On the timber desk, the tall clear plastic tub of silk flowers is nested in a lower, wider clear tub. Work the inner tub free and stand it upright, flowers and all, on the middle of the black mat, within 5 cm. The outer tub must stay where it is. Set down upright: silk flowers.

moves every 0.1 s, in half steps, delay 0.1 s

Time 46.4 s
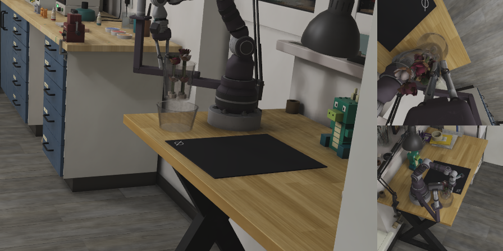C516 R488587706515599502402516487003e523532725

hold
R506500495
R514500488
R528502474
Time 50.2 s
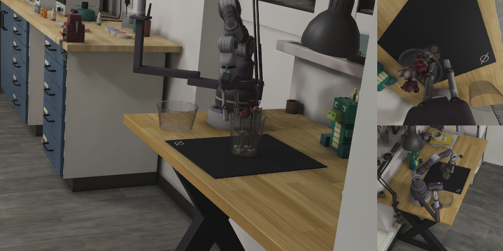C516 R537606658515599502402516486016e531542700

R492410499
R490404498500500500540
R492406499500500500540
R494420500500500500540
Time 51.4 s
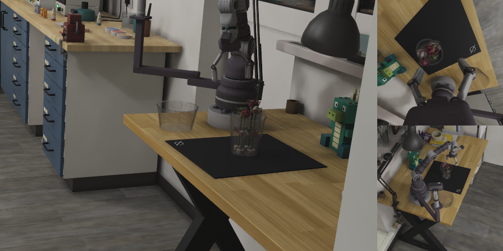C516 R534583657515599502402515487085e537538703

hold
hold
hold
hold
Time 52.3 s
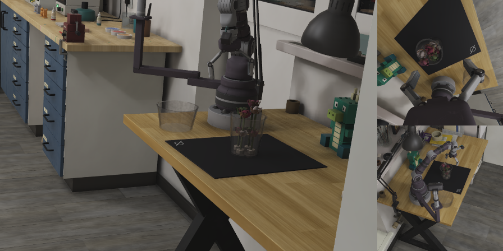C516 R534583657515599502402515487092e537538703

done
